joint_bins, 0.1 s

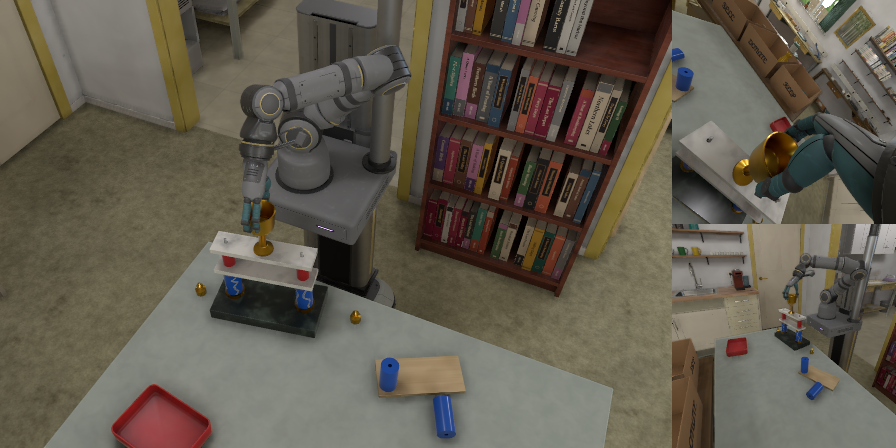R joints -107 51 -129 122 63 68 -46, 402 82 1096, 0 0 -100, 98 19 0, 60, tips 12 1 105, 18 72 105, 3 76 105. Torso joints 529. Base. Camera 1100 560 1954, -63 -28 -73, -41 91 0

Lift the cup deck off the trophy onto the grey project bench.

128 128 128 128 128 128 128 175 128 129 128 128 130 128 128 127 128 128 128 128 128
